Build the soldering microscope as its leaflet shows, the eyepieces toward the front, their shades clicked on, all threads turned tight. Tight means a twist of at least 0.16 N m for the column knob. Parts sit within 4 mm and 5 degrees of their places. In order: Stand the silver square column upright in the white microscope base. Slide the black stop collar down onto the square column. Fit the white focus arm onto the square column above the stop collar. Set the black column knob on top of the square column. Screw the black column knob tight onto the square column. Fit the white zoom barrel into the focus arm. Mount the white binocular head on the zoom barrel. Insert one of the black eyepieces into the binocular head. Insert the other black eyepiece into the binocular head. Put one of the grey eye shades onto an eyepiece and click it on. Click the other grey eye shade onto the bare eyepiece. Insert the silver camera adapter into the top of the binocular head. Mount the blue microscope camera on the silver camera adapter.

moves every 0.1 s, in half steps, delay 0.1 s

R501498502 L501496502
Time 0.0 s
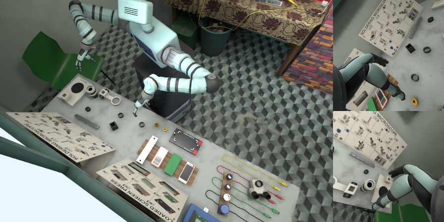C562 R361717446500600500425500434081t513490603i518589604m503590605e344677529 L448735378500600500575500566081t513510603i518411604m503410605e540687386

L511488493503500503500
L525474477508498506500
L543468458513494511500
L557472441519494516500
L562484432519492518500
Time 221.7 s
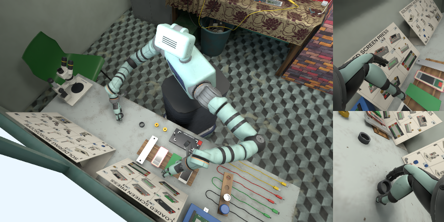C562 R402784393500600500507500400055t512505605i518573606m503573606e418755484 L491730296480595525582502557081t513510603i518411604m503410605e587710320

hold
Rt501505500i500495500m500494500
Rt503518500i500484500m500485500
Rt503519500m500485500
hold
Rt501510499i499494499m500494499
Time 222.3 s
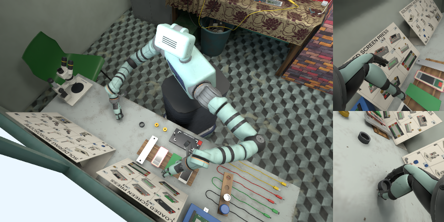C562 R402784393500600500507500400030t514518605i518561606m503561606e419755484 L491730296480595525582502557081t513510603i518411604m503410605e587710320

Rt501515498i499491498m501492498
Rt501521495
Rt501524494
Rt501526493
Rt500527492
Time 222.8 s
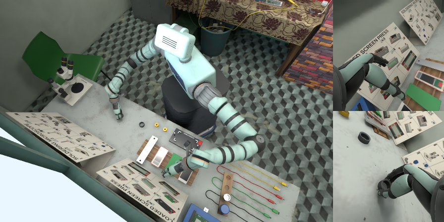C562 R402784393500600500507500400028t515520606i518561606m504560606e418755484 L491730296480595525582502557081t513510603i518411604m503410605e587710320

Rt500527492
hold
R501494504
R501472504
R498448507500502500500
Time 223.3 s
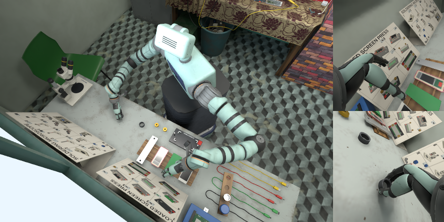C562 R402783393500600500507500400028t515523606i518563606m504563607e418755485 L491730296480595525582502557081t513510603i518411604m503410605e587710320

R485430523494506500500
R470422543489512499500
R460424558485516498500
R453430564483518498500e501482560
R452434567483520498500e507486558
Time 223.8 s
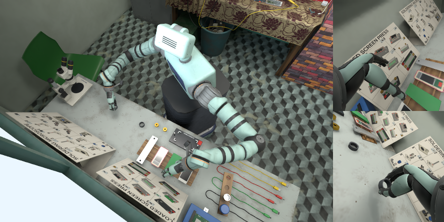C562 R394764403500600491497491400028t515523606i518564606m504563607e414747494 L491730296480595525582502557081t513510603i518411604m503410605e587710320

R450436569483520498500
R448438570481522499500
R446440570481524499500
R446442570483524498500
R446442570483522498500e515488540
